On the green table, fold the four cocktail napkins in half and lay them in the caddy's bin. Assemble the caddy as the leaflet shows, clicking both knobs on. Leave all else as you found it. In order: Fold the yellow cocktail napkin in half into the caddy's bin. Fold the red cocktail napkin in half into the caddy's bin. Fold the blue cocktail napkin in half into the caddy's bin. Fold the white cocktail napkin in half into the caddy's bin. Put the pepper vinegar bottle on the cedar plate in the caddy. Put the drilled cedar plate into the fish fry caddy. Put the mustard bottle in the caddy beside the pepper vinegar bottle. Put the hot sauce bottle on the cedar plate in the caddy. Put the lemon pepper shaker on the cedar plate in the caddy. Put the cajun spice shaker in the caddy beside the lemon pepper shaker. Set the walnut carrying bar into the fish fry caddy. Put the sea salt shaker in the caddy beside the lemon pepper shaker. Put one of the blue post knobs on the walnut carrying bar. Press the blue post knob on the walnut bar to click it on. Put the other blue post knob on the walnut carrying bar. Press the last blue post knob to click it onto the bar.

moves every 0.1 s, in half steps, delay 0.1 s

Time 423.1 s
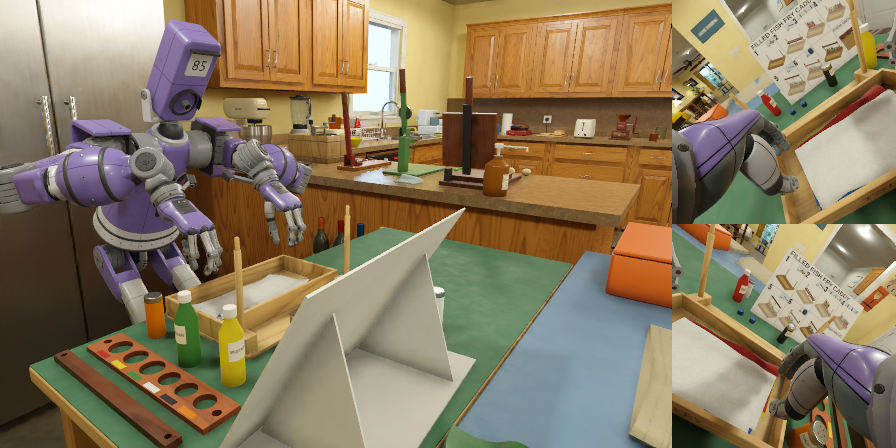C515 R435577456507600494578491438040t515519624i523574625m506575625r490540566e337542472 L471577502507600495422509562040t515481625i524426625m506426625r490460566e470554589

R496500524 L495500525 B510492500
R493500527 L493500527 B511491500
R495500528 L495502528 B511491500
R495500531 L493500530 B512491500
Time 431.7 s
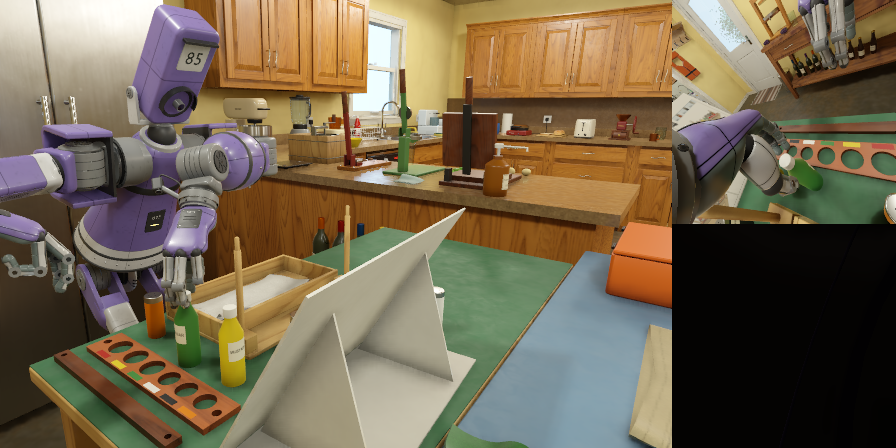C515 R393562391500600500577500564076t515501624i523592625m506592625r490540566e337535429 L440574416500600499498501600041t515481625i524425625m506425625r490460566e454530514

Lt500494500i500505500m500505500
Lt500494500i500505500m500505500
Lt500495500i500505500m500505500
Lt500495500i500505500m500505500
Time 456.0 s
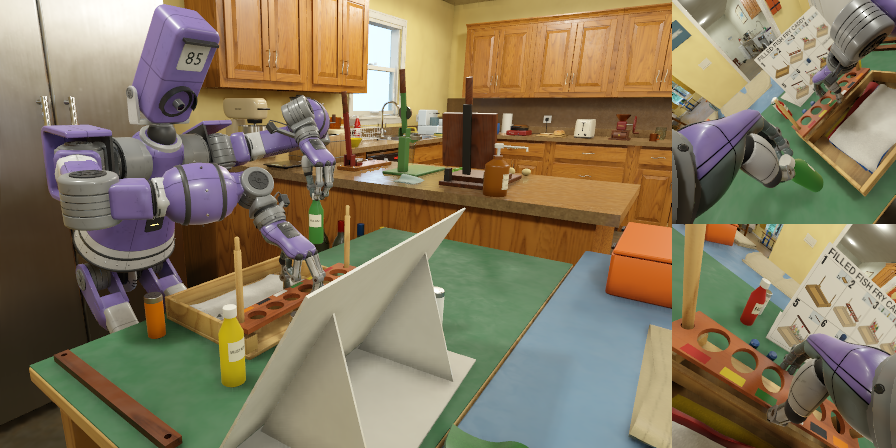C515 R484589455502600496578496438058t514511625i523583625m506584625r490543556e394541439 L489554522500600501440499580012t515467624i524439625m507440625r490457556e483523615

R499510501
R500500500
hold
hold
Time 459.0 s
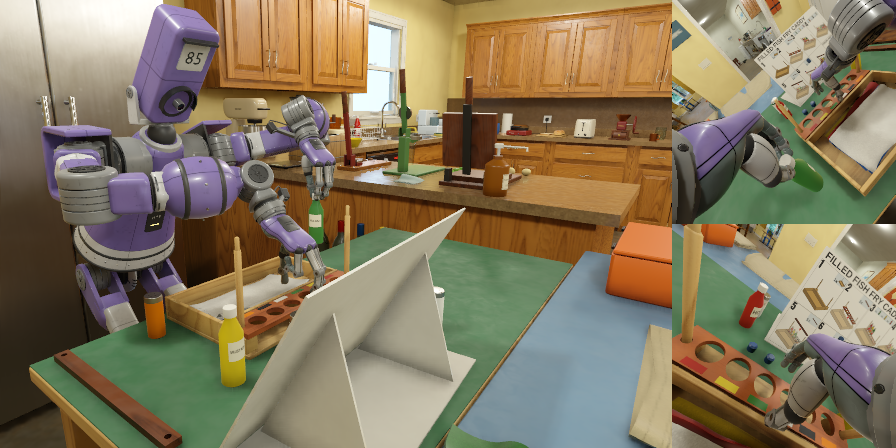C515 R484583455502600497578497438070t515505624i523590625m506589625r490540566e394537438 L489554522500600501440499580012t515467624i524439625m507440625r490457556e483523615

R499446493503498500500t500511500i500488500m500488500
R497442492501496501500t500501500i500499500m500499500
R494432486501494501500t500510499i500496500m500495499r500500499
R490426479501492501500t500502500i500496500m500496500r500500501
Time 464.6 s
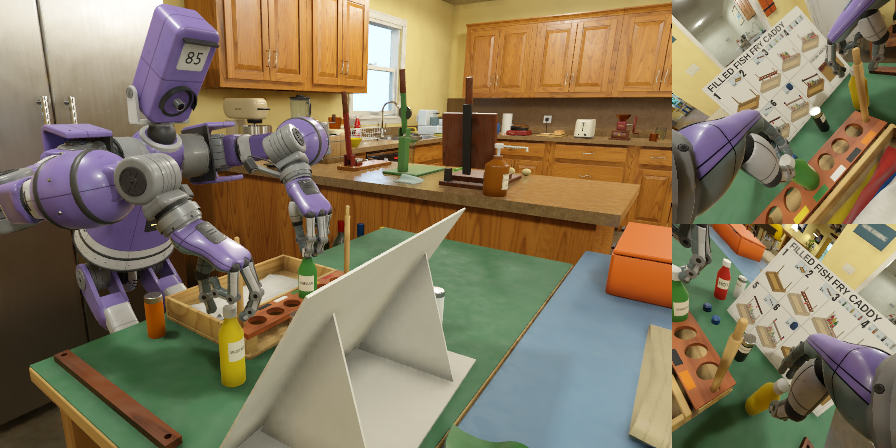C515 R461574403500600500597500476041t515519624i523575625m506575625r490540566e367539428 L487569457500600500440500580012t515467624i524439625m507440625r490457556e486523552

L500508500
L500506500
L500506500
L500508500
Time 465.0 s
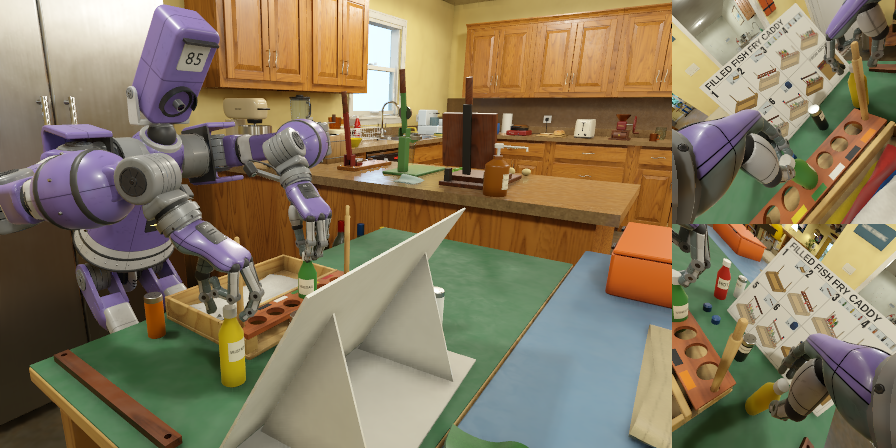C515 R461574403500600500597500476041t515519624i523575625m506575625r490540566e367539428 L487571457500600500440500580012t515467624i524439625m507440625r490457556e486524552

L500504500
Lt503479493i497514495
hold
hold
Rt500504500i500495500m500495500 L500504500t502489497i499507498m500505498
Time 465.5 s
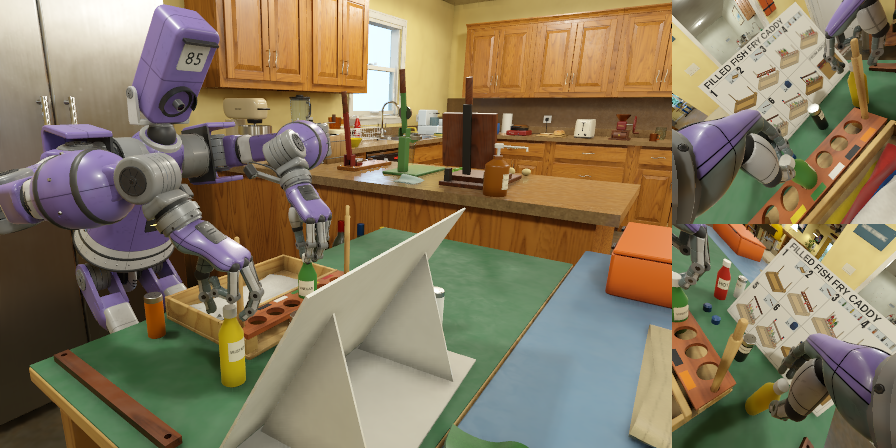C515 R461574403500600500597500476041t515519624i523575625m506575625r490540566e367539428 L487572457500600500440500580012t515467625i523439625m507440625r490457556e486524552

Lt500499500i501500500m500500501
Rt500504500i500495500m500495500 Lt500501500i500499500m500499500
Rt500503500i500495500m500495500 Lt500501500i500498500m500498500
Rt500503500i500495500m500495500 Lt500501500i499498500m500497500
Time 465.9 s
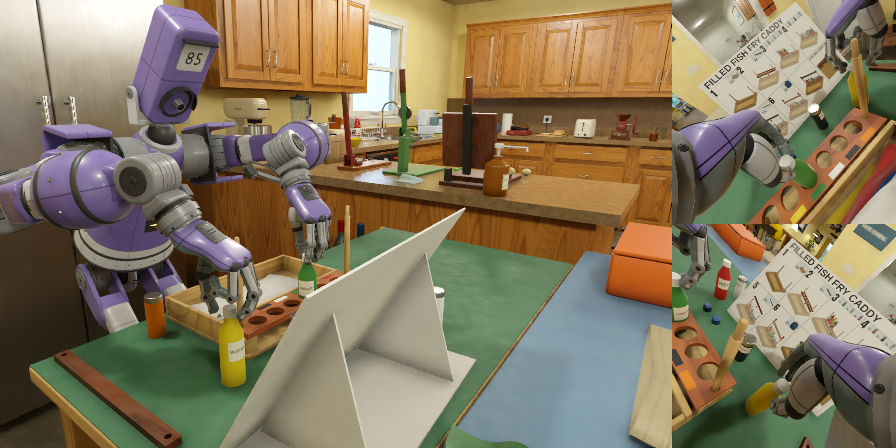C515 R461574403500600500597500476031t515523624i523569626m506569625r490540566e367539428 L487572457500600500440500580016t515469625i524438626m507439626r490457556e486524552

Rt500503500i500495500m500495500 Lt500502500i500497500m500497500
Rt499503500i500494500m500495500 L500500500t500508499i500492500m500492500r500502504
Rt499503500i500495500m500495500 Lt500512499i500489500m500489500r500503506
Rt500503500i500494500m500495500 Lt500509500r500502508
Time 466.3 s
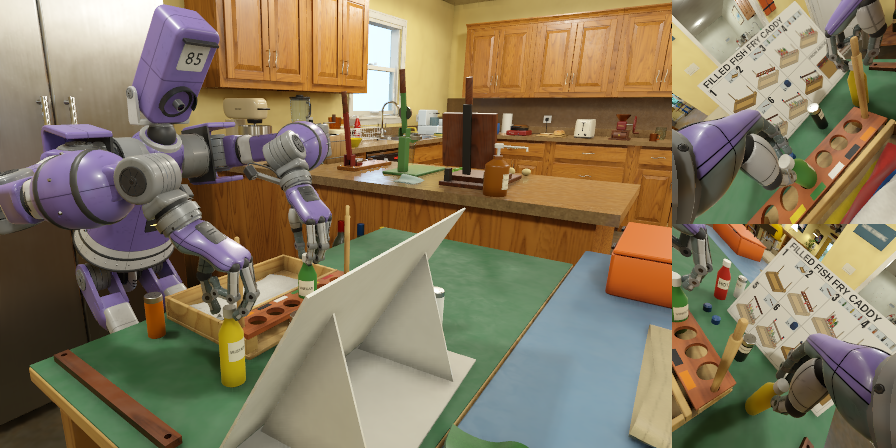C515 R461574403500600500597500476021t515526624i524562626m506563625r490540566e367539428 L487572457500600500440500580030t515476624i524430626m507431626r490459559e486524552

Rt500504500i500494500m500495500 Lt500505500
Rt500504500i500494500m500495500 Lr500500504
Rt500499500i500499499m500495500
Rt500504499i499497499m500498499
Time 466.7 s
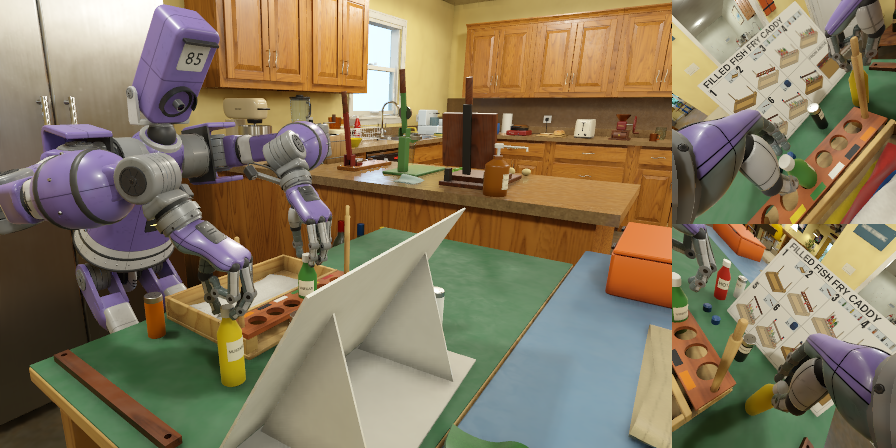C515 R461574403500600500597500476015t515527625i524558626m506558626r490540566e367539428 L487572457500600500440500580040t515481624i524425626m507426626r490460565e486524552

Rt501514496i499494497m500496497r500500497 Lr500500501
Rt502518496i499492498m499495497
Rt502516496r500500497
Ri498491497m499493497r500500497
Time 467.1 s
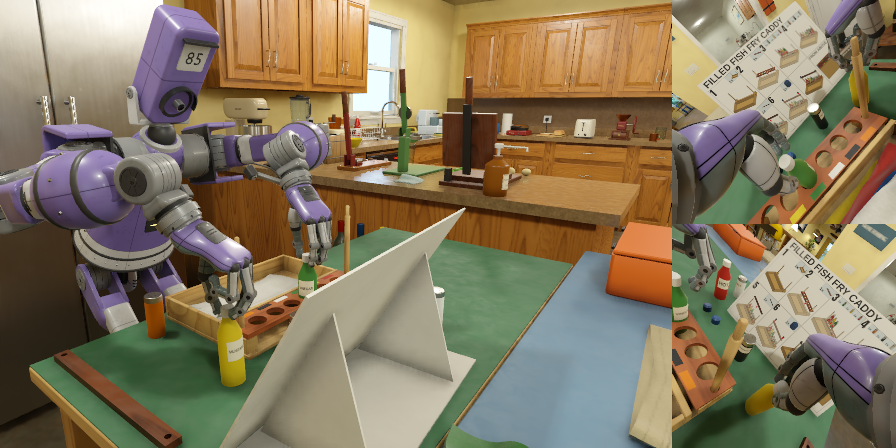C515 R461574403500600500597500476013t515530624i524558626m506558625r490540563e367539428 L487572457500600500440500580040t515481624i524425626m507426626r490460566e486524552

Rr500500497
Ri498490496r500500497
Rt501515495r500500497
Rt501516495m500493497
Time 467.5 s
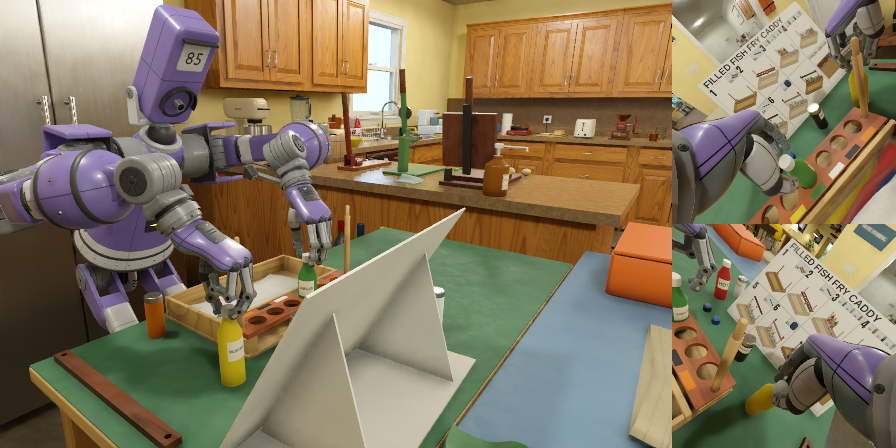C515 R461574403500600500597500476012t515530624i524557626m506558625r490540560e367539428 L487572457500600500440500580040t515481624i524425626m507426626r490460566e486524552

Rr500501497
Rt502517495m500492497
Ri497490496m500492496 L500492500
Rt502518494r500501499 L500480500
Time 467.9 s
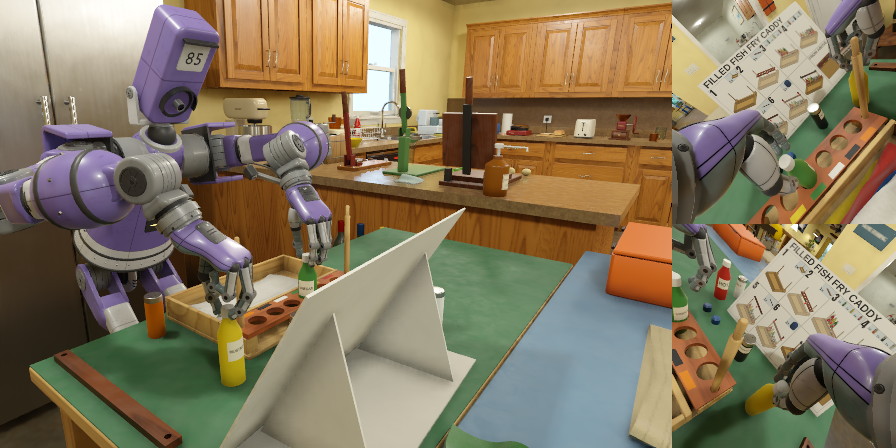C515 R461574403500600500597500476012t515530624i524557625m506558625r490541557e367539428 L487572457500600500440500580040t515481624i524425626m507426626r490460566e486524552

L500468500501500499500
Rt502519494i498489496r500501499 L500464500503500497500
Rm500492496 L501464499503500497500
Rt502520494 L506466497504502496500
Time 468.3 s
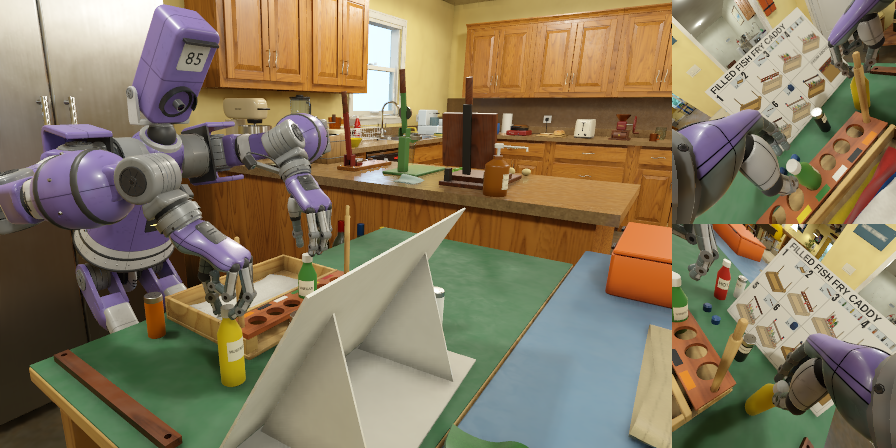C515 R461574403500600500597500476012t515530624i524557626m506558625r490543556e367539428 L487565457502600501440500580040t515481624i524425626m507426626r490460566e485521551

Rt503520493m500491496 L517468494506502491500
L537468491508504489500
L555472487510504487500e484478476
L569480487511504486500
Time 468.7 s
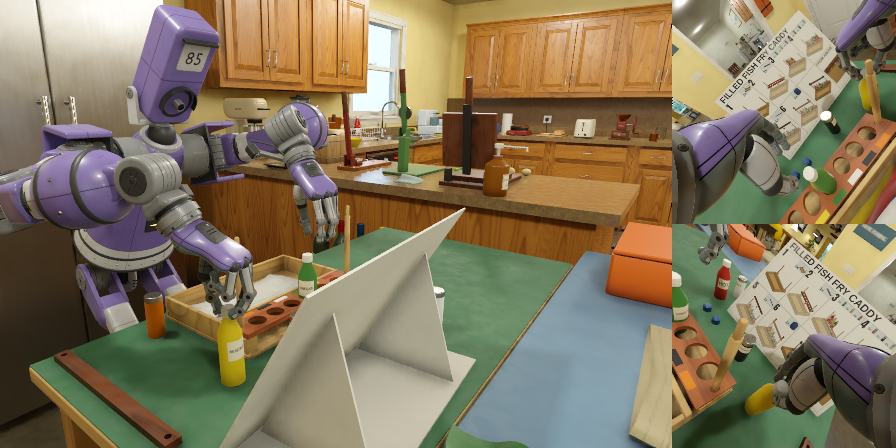C515 R461574403500600500597500476012t515530624i525557626m507558625r490543556e367539428 L495558456509599507442499582040t515481624i524425626m507426626r490460566e483517548

L573490488510504484500
L579498491508506483500
L578504495508506483500
L575508498510504484500
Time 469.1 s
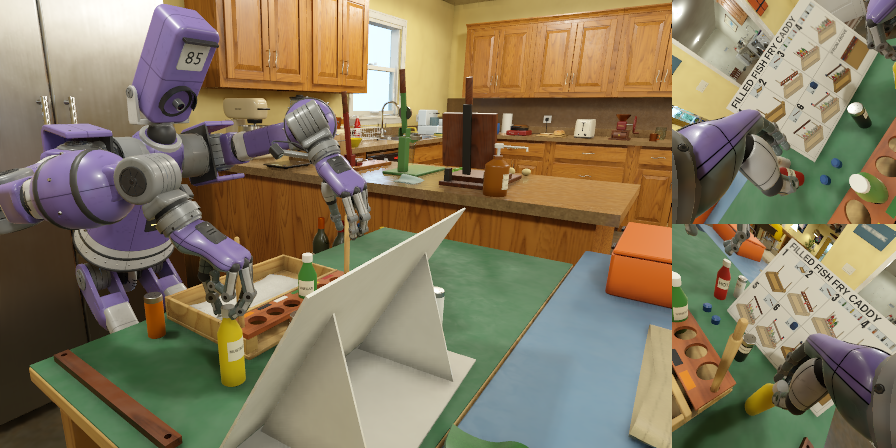C515 R461574403500600500597500476012t515530624i525557626m507558625r490543556e367539428 L511557454520597513445500584040t515481624i524425626m507426626r490460566e480517543

L571510499510504484500
L564510501508504486500
L554514502507504487500
L542518503504502490500
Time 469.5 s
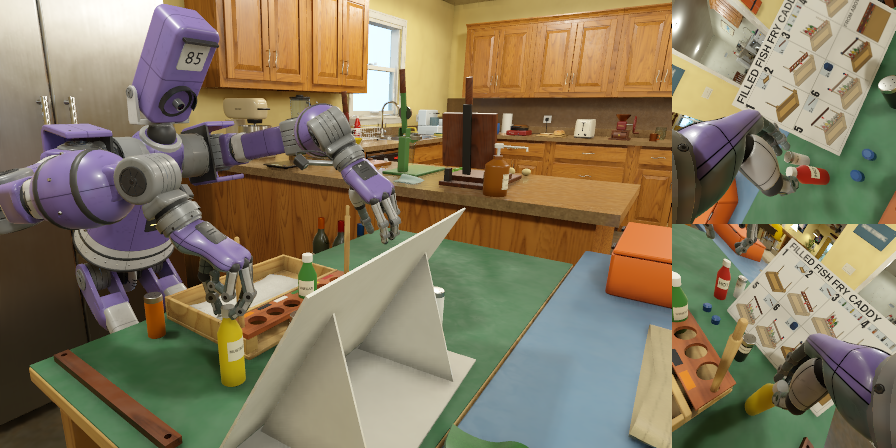C515 R461574403500600500597500476012t515530624i525557626m507558625r490543556e367539428 L524559454529594519448499585040t515481624i524425626m507426626r490460566e478520538

L534524503501500493500
L528528503503500494500
L523530503
L518528504501500496500
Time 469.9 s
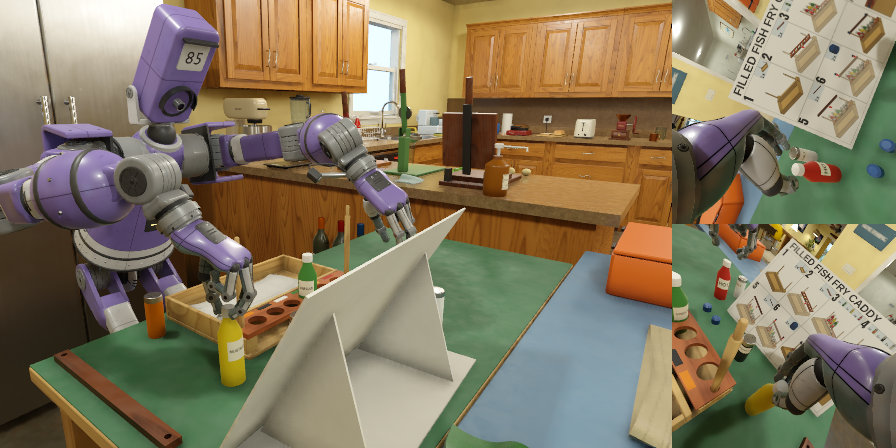C515 R461574403500600500597500476012t515530624i525557626m507558625r490543556e367539428 L531565455533592521448499585040t515481624i524425626m507426626r490460566e477524536

L514520503
L507510501501500499500
Ri497488495
hold
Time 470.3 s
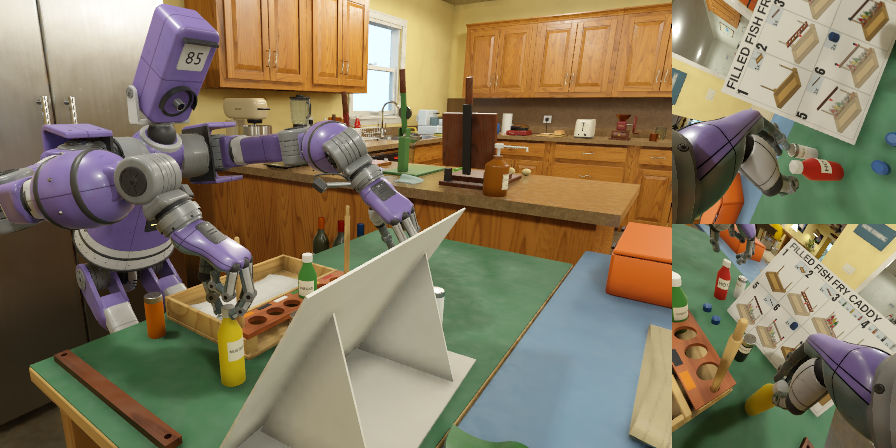C515 R461574403500600500597500476012t515530624i525557626m507558625r490543556e367539428 L532567455534592521448499585040t515481624i524425626m507426626r490460566e477525536

L500500500
L501502501
L501508501
L503510503
L504512501
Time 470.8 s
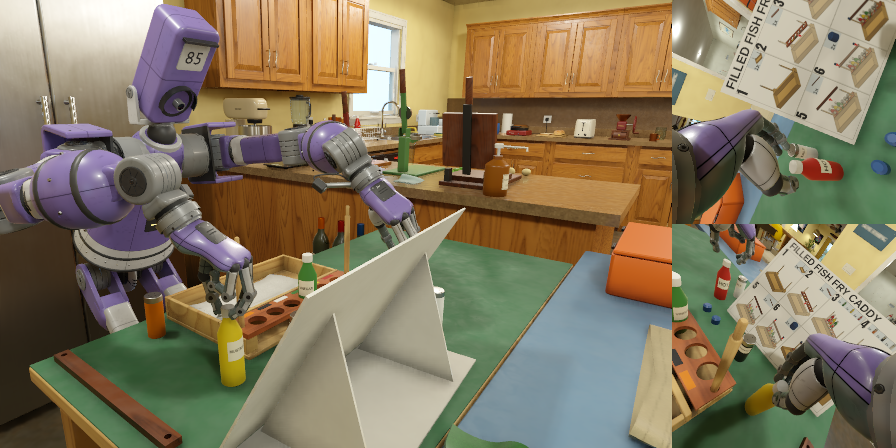C515 R461574403500600500597500476012t515530624i525557625m507558625r490543556e367539428 L533568455534592521448499585040t515481624i524425626m507426626r490460566e478526536

L504512501499500499500
L503512500
L503512503
L503512503
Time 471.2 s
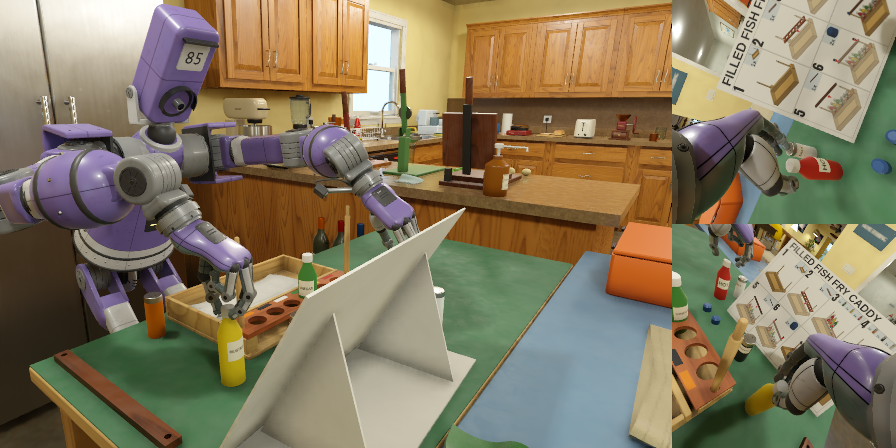C515 R461574403500600500597500476012t515530624i525557625m507558625r490543556e367539428 L534571456534592521448500585040t515481624i524425626m507426626r490460566e478527537

L503512503e501498501
L504510501
L504508501
L503512503501500499500
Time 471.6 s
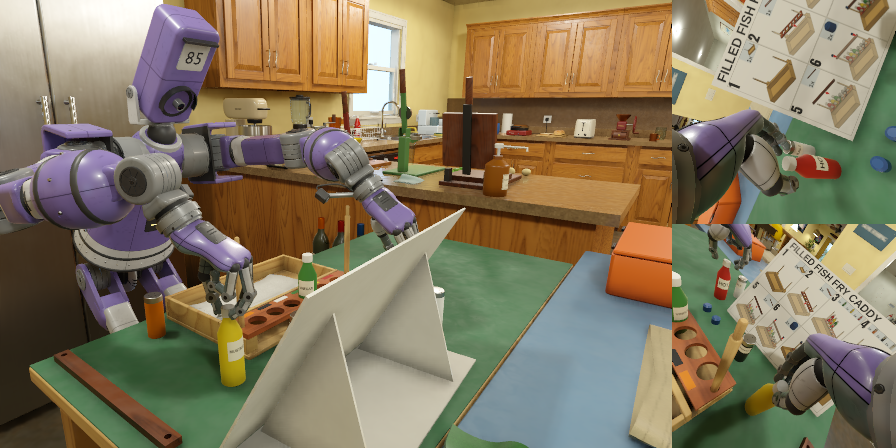C515 R461574403500600500597500476012t515530624i525557625m507558625r490543556e367539428 L534573456535592521448500585040t515481624i524425626m507426626r490460566e478527537

L503510503
hold
hold
Lt500499500i500502500m500502500
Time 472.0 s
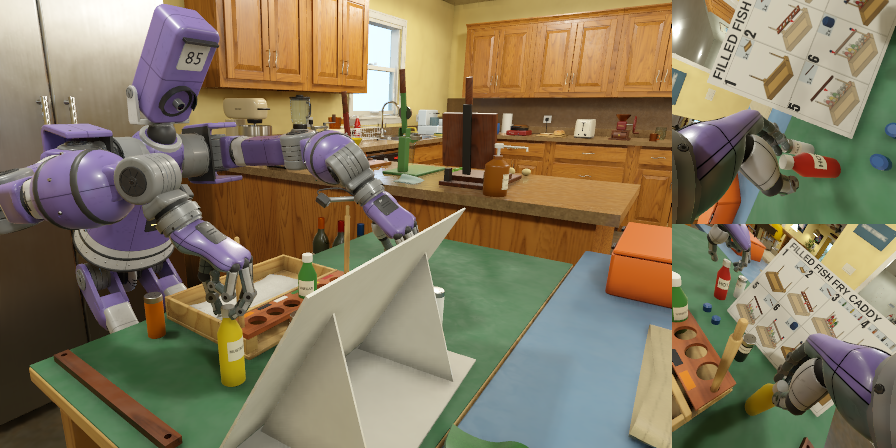C515 R461574403500600500597500476012t515530624i525557625m507558625r490543556e367539428 L535574457535591521448500585040t515481624i524425626m507426626r490460566e478528537

Lt500495500i500506500m500506500
hold
Lt500495500i500506500m500506500
Lt500496500i500506500m500506500
Rt504521493 Lt500496500i500506500m500506500
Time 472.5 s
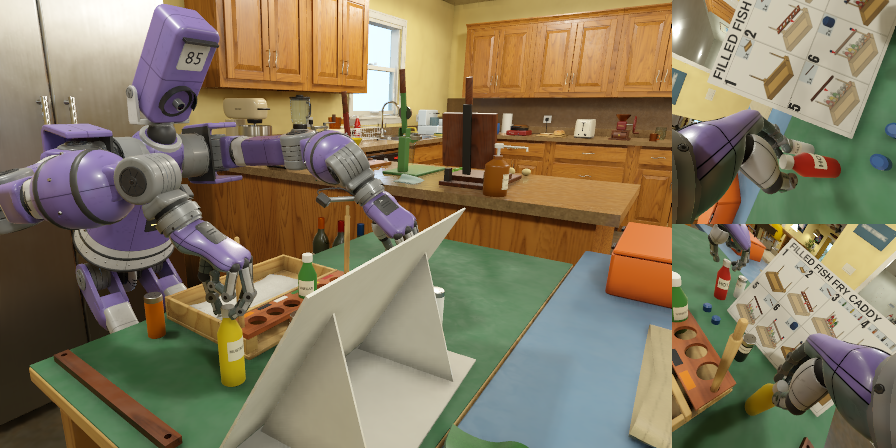C515 R461574403500600500597500476012t515530624i525557625m507558625r490543556e367539428 L535574457535591521448500585028t515476624i524432626m507433626r490460566e478528537

Lt500496500i500506500m500506500
Lt500495500i500506500m500506500
Lt500495500i500507500m500506500
Lt500495500m500506500
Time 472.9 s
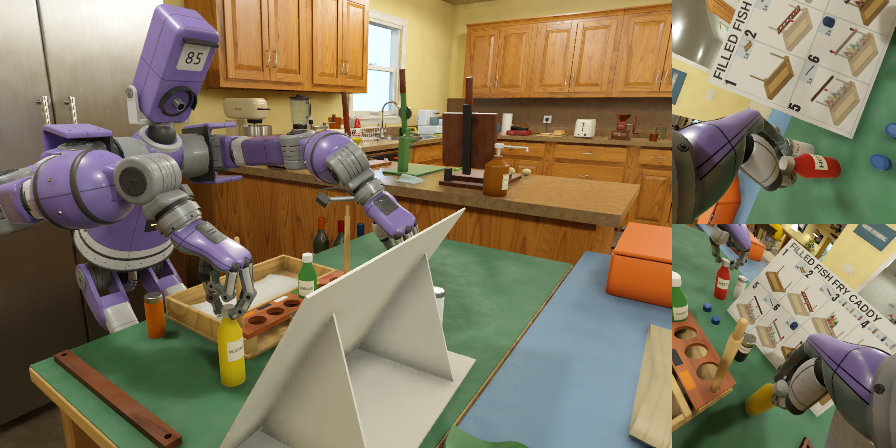C515 R461574403500600500597500476012t516530624i525557625m507558625r490543556e367539428 L535574457535591521448500585016t515471625i524439626m507440626r490460566e478528537

L500500500t501494498i499504498m500503498
Lt502485495i498506497m499506496r500500497
Lt502477492i498510496m499509495
Li498511496m499510495r500500497
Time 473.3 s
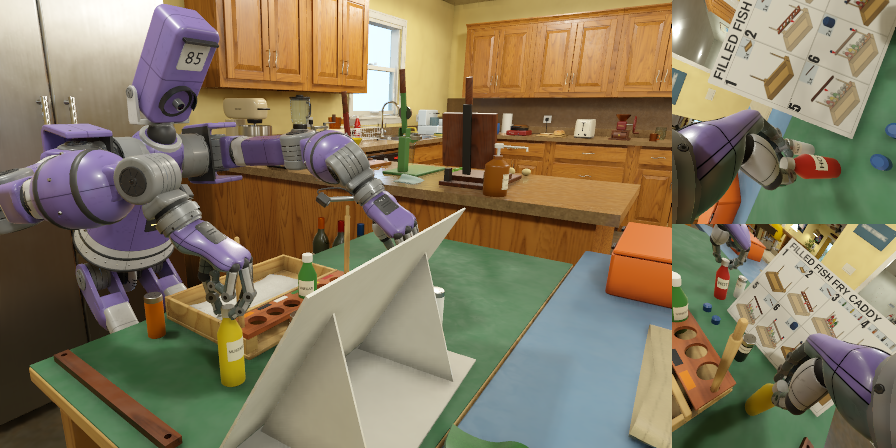C515 R461574403500600500597500476012t516530624i525557625m507558625r490543556e367539428 L535574457535591521448500585014t515470624i524440626m506441625r490459564e478528537

Li498512496m499511495r500500497
hold
Lr500500497
Lr500500497
hold
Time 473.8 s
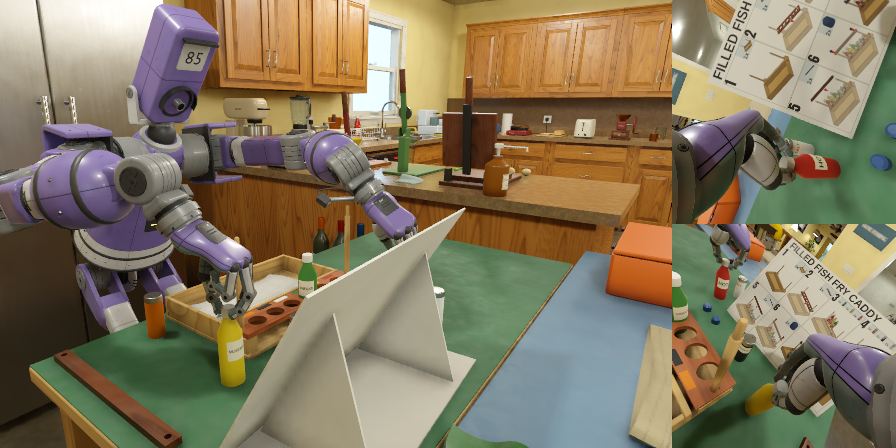C515 R461574403500600500597500476012t516530624i525557625m507558625r490543556e367539428 L535574457535591521448500585013t515469624i524441626m505442625r490459560e478528537

Lm500510496r500499497
hold
hold
Rt502521493 L500492500r500499499
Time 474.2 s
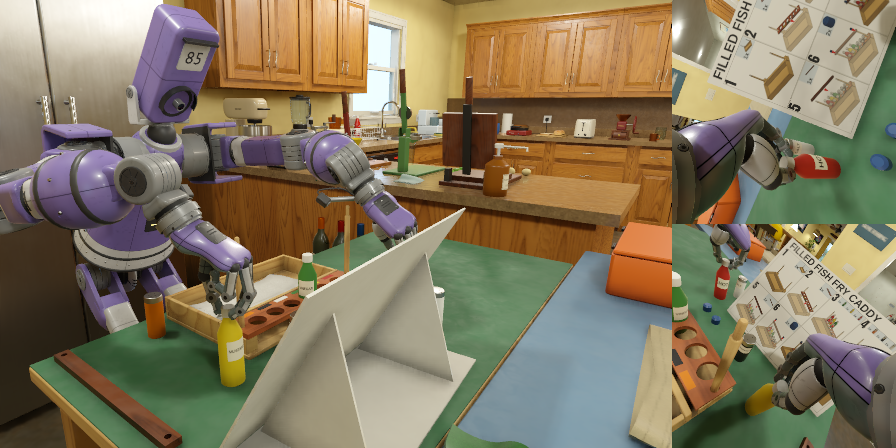C515 R461574403500600500597500476012t516530624i525557625m507558625r490543556e367539428 L535574457535591521448500585013t515469624i524441626m506442626r490458557e478528537

L500482500
L500472500
L497468500
L497464500
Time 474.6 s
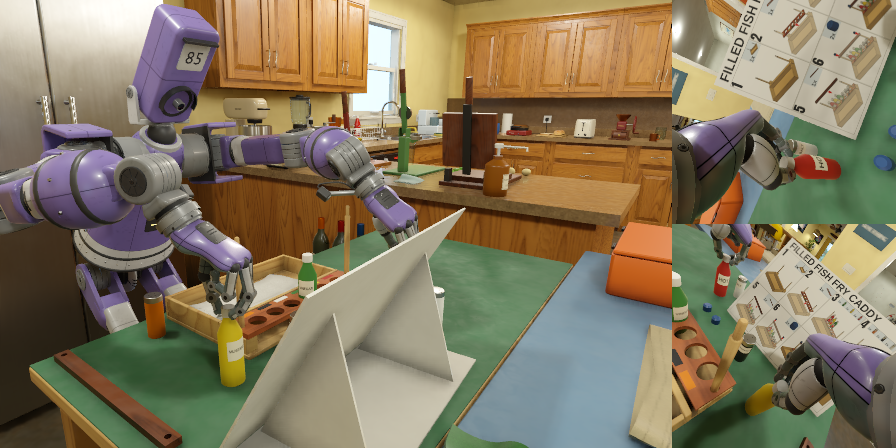C515 R461574403500600500597500476012t516530624i525557625m507558625r490543556e367539428 L535570457535591521448500585013t515469624i524441626m506442626r490458556e478526537

L496462501499498501500
L487454504
L477450509500498500500
L468456513500496500500
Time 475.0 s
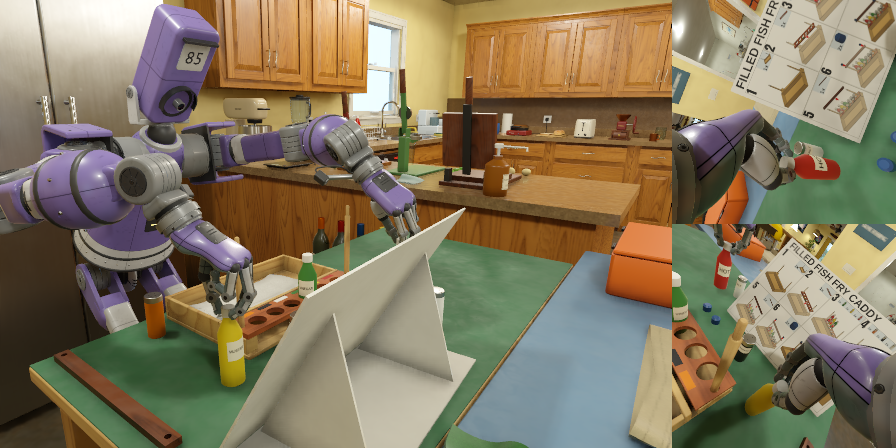C515 R461574403500600500597500476012t516530624i525557625m507558625r490543556e367539428 L532561457535591521447501585013t515469624i524441626m506442626r490458556e478521538

L461472517
L452482523501494501500e512470537
L446492529501492501500
L442496533500490500500t500479493m500510495r500499500
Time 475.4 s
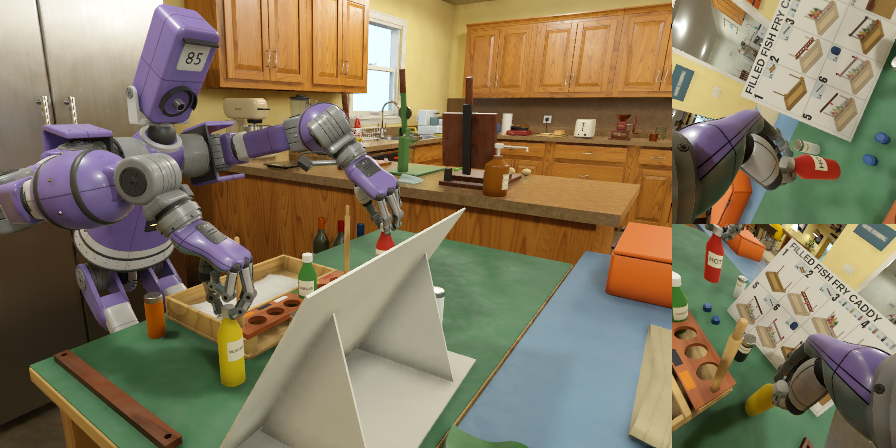C515 R461574403500600500597500476012t516530624i525557625m507558625r490543556e367539428 L523557462534591523444500583013t515469624i524441626m506442626r490458556e481516545

L439498536500490500500
L445500536501490501500
L454500533501492501500
L459502530501492501500
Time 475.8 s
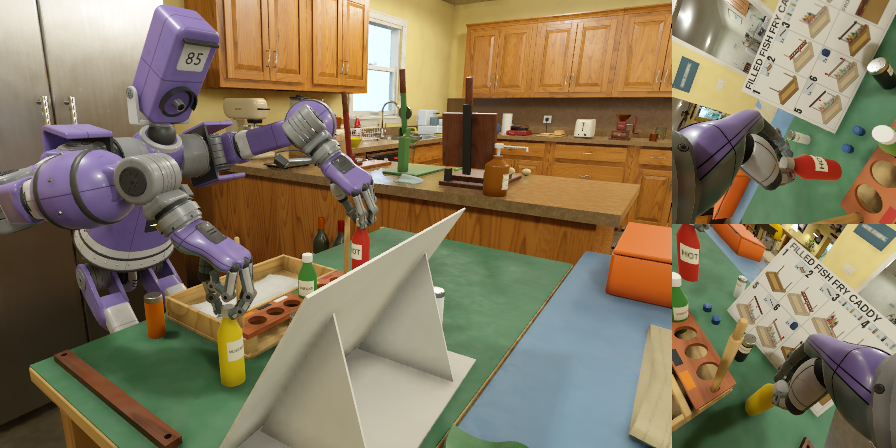C515 R461574403500600500597500476012t516530624i525557625m507558625r490543556e367539428 L512557469532591524438501579012t514469624i524441626m506442626r490457556e484513552

L465504530501494501500e504490518
L470506524501494501500e502488516
L475508523501494501500
L479508519
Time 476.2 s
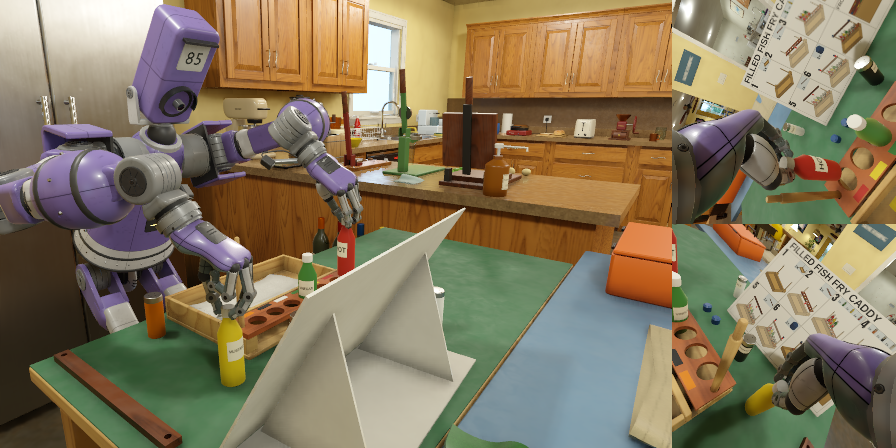C515 R461574403500600500597500476012t516530624i525557625m507558625r490543556e367539428 L505558475531591526435500576012t514469624i524441626m506442626r490457556e484511556

L483506517500496500500
L487504513
hold
hold
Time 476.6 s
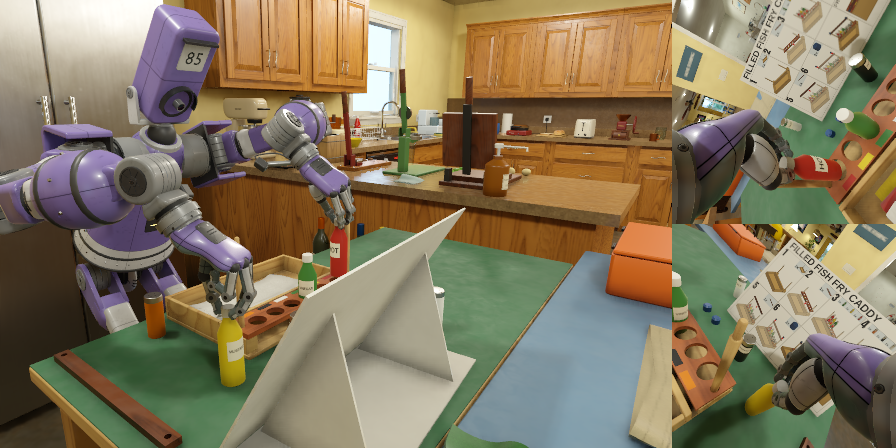C515 R461574403500600500597500476012t516530624i525557625m507558625r490543556e367539428 L503559477531591526434501575012t514469624i524441626m506442626r490457556e485512558

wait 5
Lt502479493
hold
L501500499497500503500
L501502499496500504500
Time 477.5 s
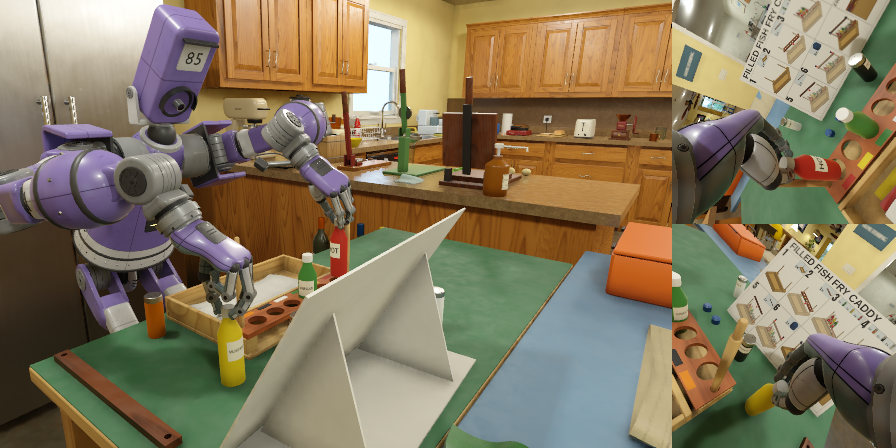C515 R461574403500600500597500476012t516530624i525557625m507558625r490543556e367539428 L503559477530592526434500575012t514469624i524441626m506442626r490457556e485512558

L501506499
L499506499
L499508499
L500508500
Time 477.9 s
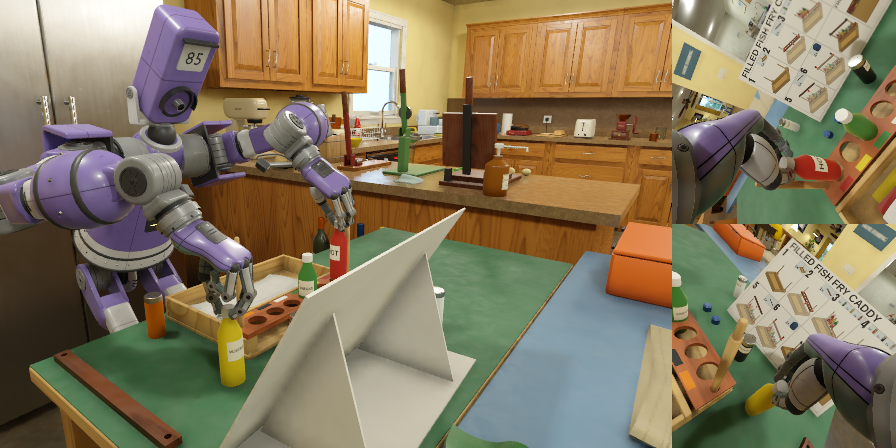C515 R461574403500600500597500476012t516530624i525557625m507558625r490543556e367539428 L503561477529592525434500575012t514469624i524441626m506442626r490457556e486513558

L500508500
L500508500
L500510500
L500510500
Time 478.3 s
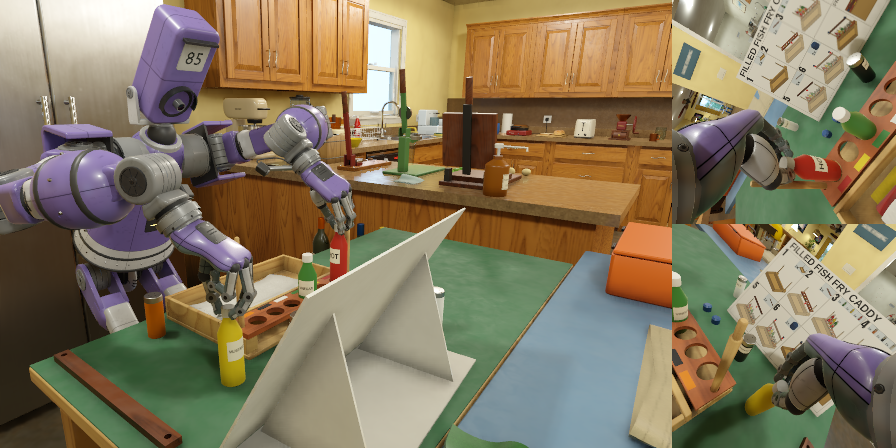C515 R461574403500600500597500476012t516530624i525557625m507558625r490543556e367539428 L503563477529592525434501575012t514469624i524441626m506442626r490457556e486514558

L500512500
L500512500
L500512500
L500510500
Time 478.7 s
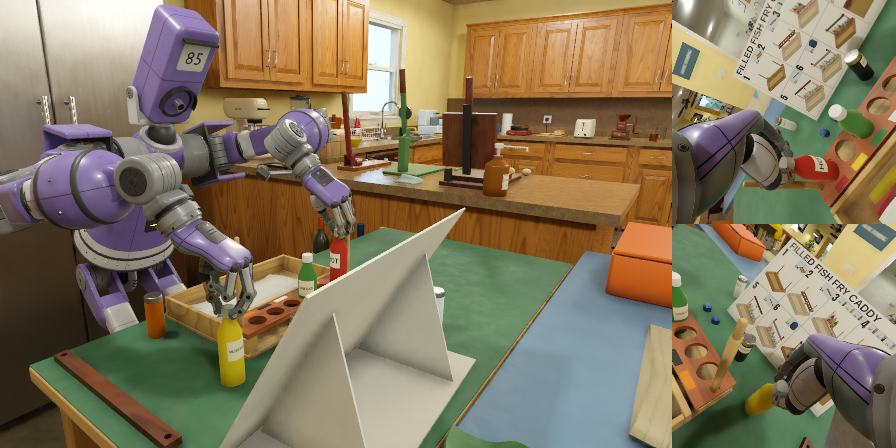C515 R461574403500600500597500476012t516530624i525557625m507558625r490543556e367539428 L503565477529592525434500575012t514469624i524441626m506442626r490457556e486515558

L499510501
L499510501
L500512500
L500512500
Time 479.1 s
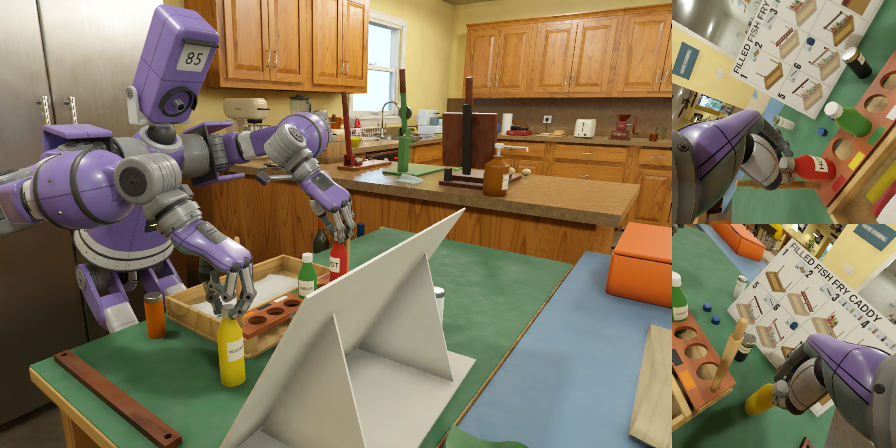C515 R461574403500600500597500476012t516530624i525557625m507558625r490543556e367539428 L503568477529592525434500575012t514469624i524441626m506442626r490457556e487516558

L500512500
L500510500
L500508500
L500506500
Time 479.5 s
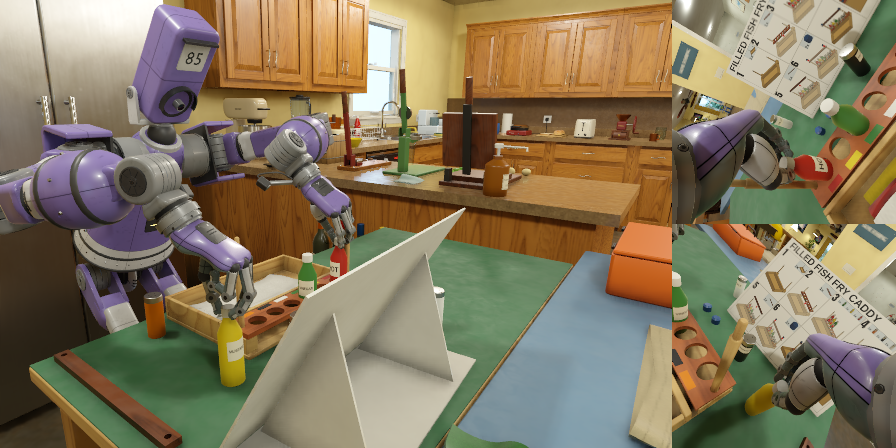C515 R461574403500600500597500476012t516530624i525557625m507558625r490543556e367539428 L503570477529592525434500575012t514469624i524441626m506442626r490457556e487518558

L500506500
L500506500
L499506499e499496499
L499506499t503479493
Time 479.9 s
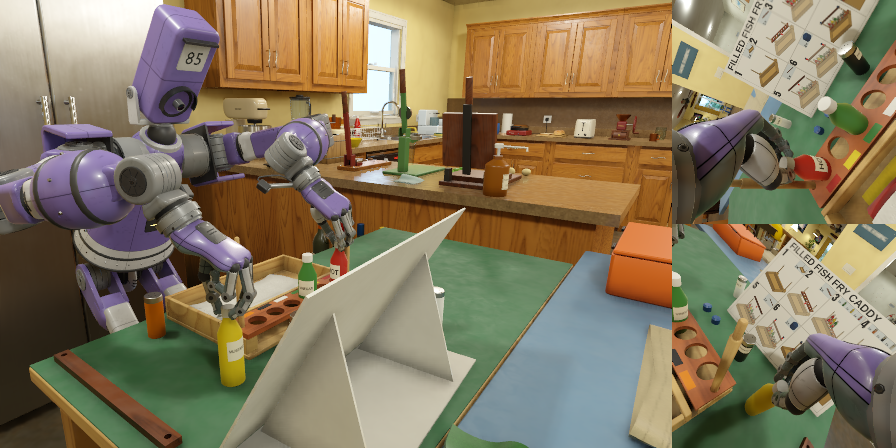C515 R461574403500600500597500476012t516530624i525557625m507558625r490543556e367539428 L503572477529592525434500575012t514469624i524441626m506442626r490457556e487518558

L499504499
hold
L500500500
hold
Rt501521492m499492496
hold
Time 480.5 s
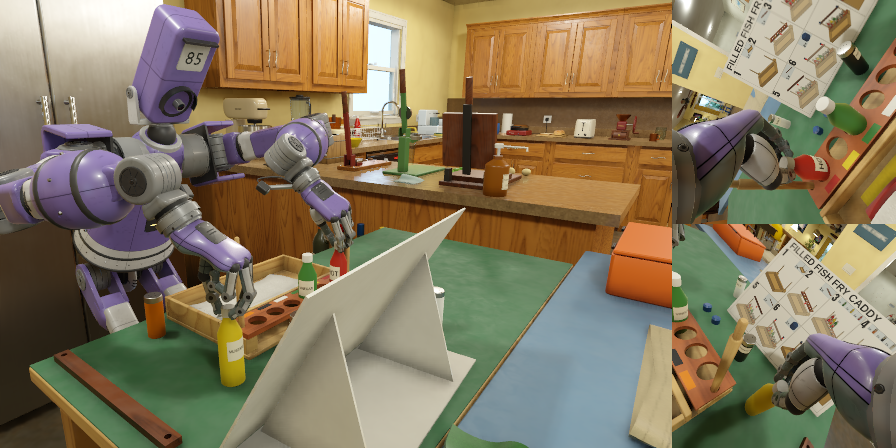C515 R461574403500600500597500476012t516530624i525557625m507558625r490543556e367539428 L503572477529592525434500575012t515469624i524441626m506442626r490457556e487518557

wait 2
Lt502481494i498511496m500509495
L501500501t501491498i499505499m500504498
Lt500501500i500499500m499500500
Li500499500m499499500
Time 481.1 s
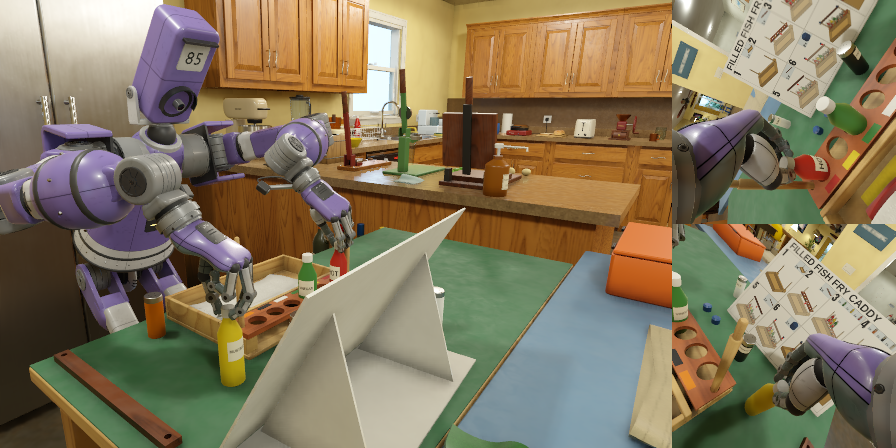C515 R461574403500600500597500476012t515531624i525557625m506558625r490543556e367539428 L503572477529592525434500575014t515470624i524440626m506441626r490457556e487518557

L499502501t500501500i500498500m500498500
Lt500502500i500498500m500498500
Lt500504500i500496500m500496500
Lt500509499i500489499m500489499r500502504
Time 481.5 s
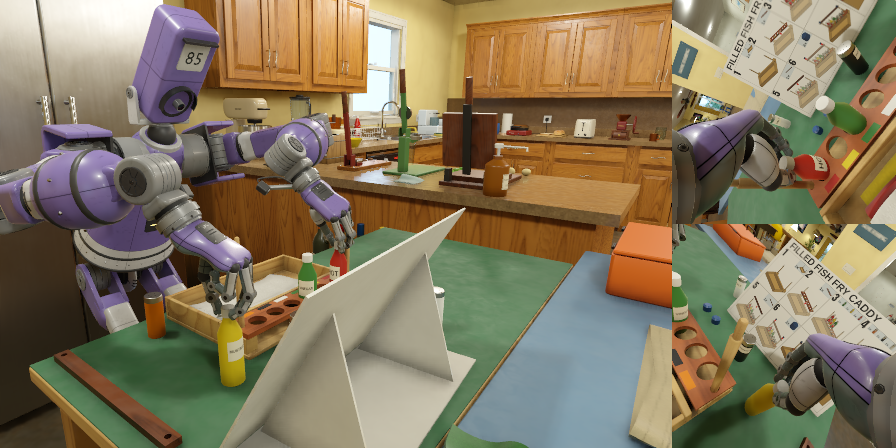C515 R461574403500600500597500476012t515531624i525557625m506558625r490543556e367539428 L503572477529592525434500575020t514473624i524437626m506439626r490457556e487518558

Lt500508500i500489500m500488500r500501505
Lt501505500i500492500r500501505
Lt501501500i500497500r500501505
Lr500501505
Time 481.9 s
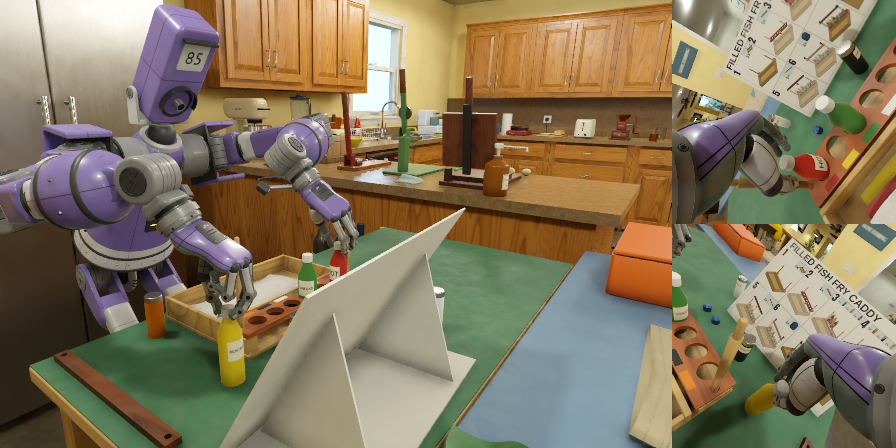C515 R461574403500600500597500476012t515531624i525557625m506558625r490543556e367539428 L503572477529592525434500575038t515480624i524427626m506427626r490458562e487518558

Lm501500499r500501504
Rt503521493m499491496
hold
hold
L499486496
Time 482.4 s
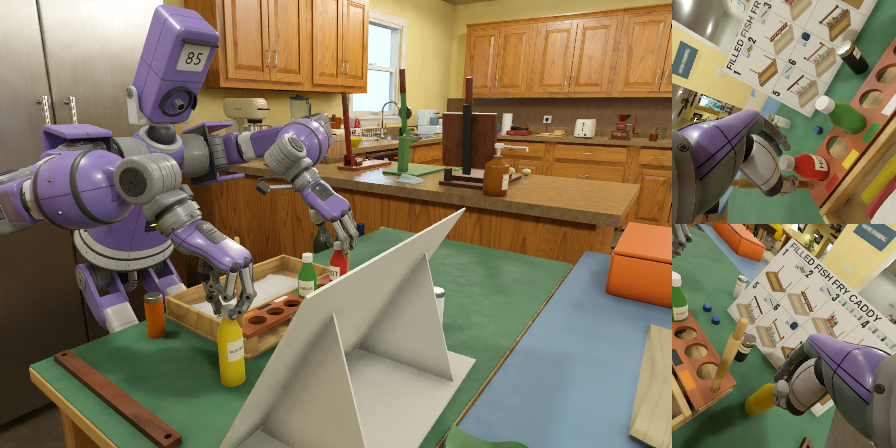C515 R461574403500600500597500476012t515531624i525557625m506558625r490543556e367539428 L503572477529592525434500575038t515480624i524427626m507427625r490459566e487518558

R500498500 L497470494
R500486500 L496458493
R500472500 L496452493500500503500
R501464501 L499442499499502504500
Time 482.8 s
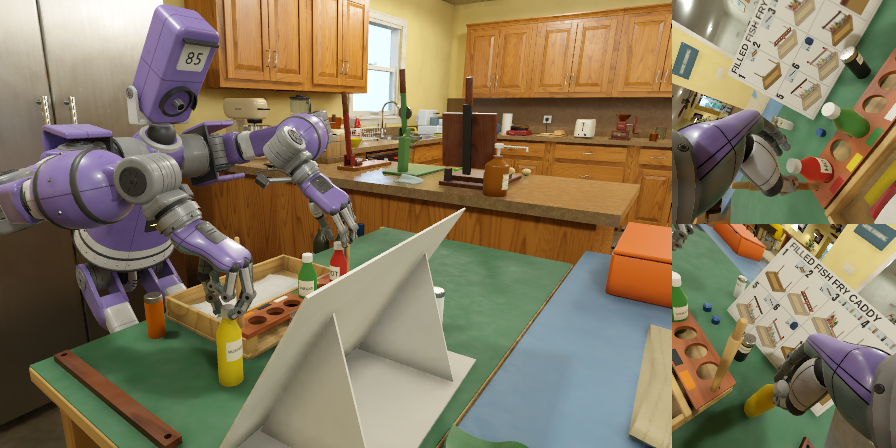C515 R461573403500600500597500476012t515531624i524557625m506558625r490543556e368538428 L502566476529593525434500575038t515480624i524427626m507427625r490459566e486515557

R501462501 L503430503497506503500
R503460500 L509422506497508503500e494466520
R503460500 L513424510497512503500t500503501i500497500m500496501e496468524
R501460501 L523444520497520506500t500508501i500492500m500492501e506486542
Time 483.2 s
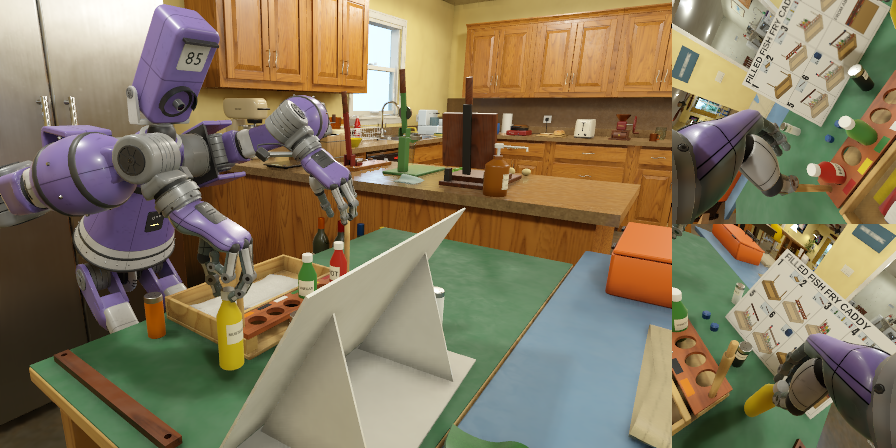C515 R461565403500600500597500476012t515531624i524557625m506558625r490543556e369535428 L503552476527594522437500578038t515480624i524427626m507427625r490459566e485509560

R504458504 L534466531496528507500t500507500m500492500e515502559
R510456507 L550484543494532509500
R516454513 L558490552494534509500
R524450521 L558496552496534507500t500501500
